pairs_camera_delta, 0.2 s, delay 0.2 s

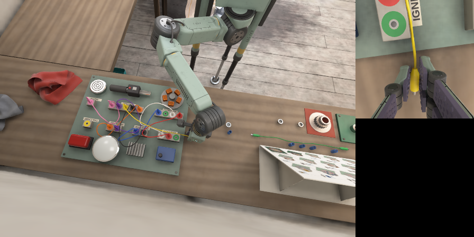R 58 79 761, -17 31 94, 29 -89 35, 11. Base. Camera 772, 4 -35 -94

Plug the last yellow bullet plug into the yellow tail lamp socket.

position x=-38 y=-29 z=-74 rotation rx=-6.7 ry=-4.5 rz=-10.9 grip=-2 | base forward=+0 left=+0 turn_left=+0.0
